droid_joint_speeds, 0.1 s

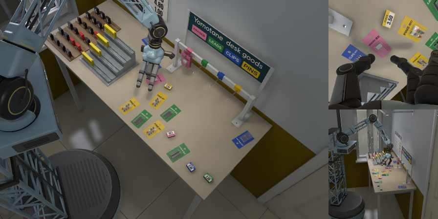R joints -44 61 -29 100 38 39 123, 638 223 907, -13 -11 -99, -63 -76 17, 42, tips 0 -35 176, 30 123 158, 0 30 178, -30 123 158. Torso joints 705. Base. Camera 303 -620 2087, 23 45 -86, 92 -39 4

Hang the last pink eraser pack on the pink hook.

[0.30, -0.05, 0.30, -0.11, -0.30, 0.05, -0.93, 0.73, 0.000, -0.017, 0.005, 0.000, 0.009, -0.012, 0.000, 0.039, 0.008, 0.000, 0.020, -0.020, 0.000, 0.000, 0.000, 0.00]
